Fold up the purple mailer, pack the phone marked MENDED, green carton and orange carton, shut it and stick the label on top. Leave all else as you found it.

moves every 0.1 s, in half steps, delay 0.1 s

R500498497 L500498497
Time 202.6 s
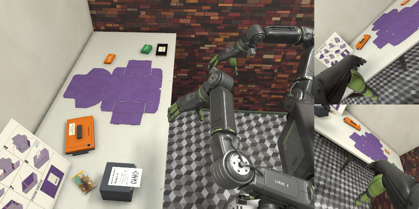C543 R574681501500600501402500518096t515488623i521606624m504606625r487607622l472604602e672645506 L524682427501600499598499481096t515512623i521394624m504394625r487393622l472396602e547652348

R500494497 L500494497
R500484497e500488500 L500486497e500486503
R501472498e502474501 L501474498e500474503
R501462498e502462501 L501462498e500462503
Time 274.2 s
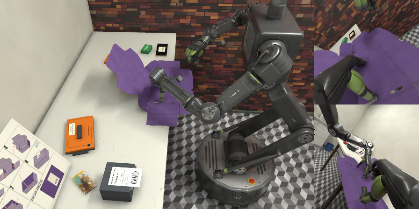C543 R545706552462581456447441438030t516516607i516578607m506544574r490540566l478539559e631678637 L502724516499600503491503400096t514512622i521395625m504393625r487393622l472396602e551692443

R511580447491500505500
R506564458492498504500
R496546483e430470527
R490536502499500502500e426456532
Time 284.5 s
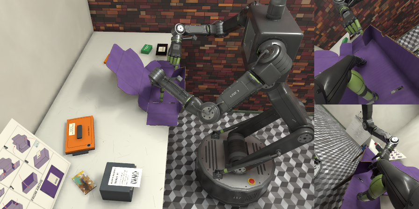C543 R522718564485595474494473404054t515500624i515595625m506544574r490540566l478539559e595689624 L502724516499600503491503400096t516511622i521395625m504394626r487393622l472396602e551691443

R505496507500506500500
R513492522497516500500
R520486535497522500500
R528480542494522500500
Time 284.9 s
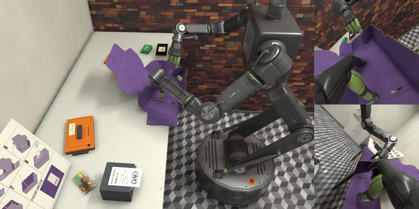C543 R523717566484595474489472405054t515500624i515594625m506544574r490540566l478539559e599689626 L502724516499600503490503400096t515512622i521395625m504394625r487393622l472396602e551691443

R532472540492522501500i500499500 Lm501510503
R534466534490520502500
R533460523487516503500
R527460512486514504500
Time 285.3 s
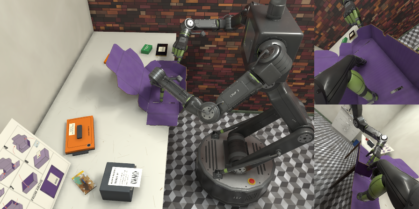C543 R530711575478593472473466410053t515500624i515593625m506544574r490540566l478539559e613684634 L502724516499600503490503400096t515512622i521395625m504394625r487393622l472396602e551691443

R516470506489510504500
R506486500 Lm501509502
hold
hold
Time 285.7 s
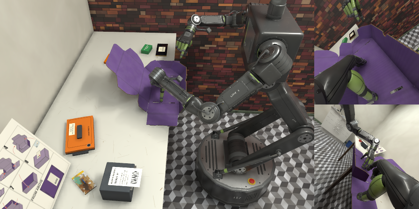C543 R534705577473590466468459415053t515500624i515593625m506544574r490540566l478539559e621680636 L502724516499600503491503400096t515512622i521395625m504394625r487393622l472396602e551691443

R498500499
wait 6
Lm502509503
hold
hold
hold
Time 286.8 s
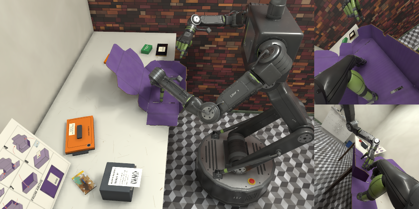C543 R533705577474590466468459415053t515500624i515593625m506544574r490540566l478539559e621680636 L502724516499600503491503400096t515511622i521395625m504394626r487393622l472396602e551691443

Lm501509502
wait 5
Lm501509501
hold
hold
hold
hold
